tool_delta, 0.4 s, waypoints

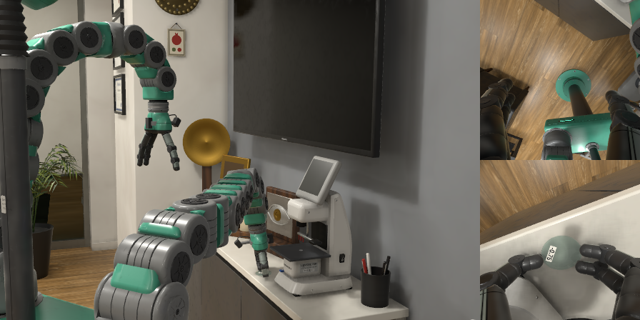R 86 590 1721, 16 99 4, -6 -3 100, 42, tips 0 -30 129, 12 32 131, -12 27 130. L -233 193 1516, 0 100 0, 74 0 -67, 126, tips 0 75 145, 12 -74 147, -12 -74 147. Camera 595, 0 12 99, 100 -1 0

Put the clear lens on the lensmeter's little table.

R498501488500500500484t500504499i500495499m500499500 L500500500
